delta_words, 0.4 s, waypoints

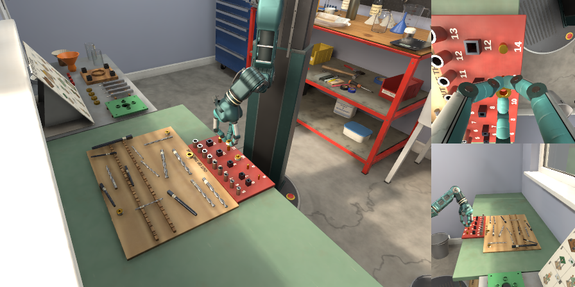R 51 597 832, 0 100 1, 100 0 2, 12, tips 0 -6 153, 6 3 154, -27 15 152. Base. Camera 657, 1 60 80, 100 -1 0

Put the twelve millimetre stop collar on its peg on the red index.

R down 5 tipright 1 close 2t500518490i477487483m519489492 B500500500
